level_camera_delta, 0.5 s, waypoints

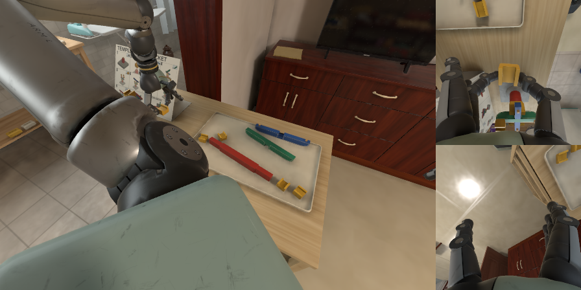R 493 305 136, 0 100 0, -42 0 91, 126, tips 0 -75 145, 23 74 147, 0 74 147, -23 74 147. L -217 401 551, 1 100 0, -56 1 -83, 28, tips 0 24 144, 23 -88 141, 0 -22 146, -23 -78 145. Base. Head 65 48. Camera 600, 0 75 67, 100 0 0

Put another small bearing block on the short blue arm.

R500500500 L392475531500489501485t500480493i500499499m500530487r500500500 B500500500
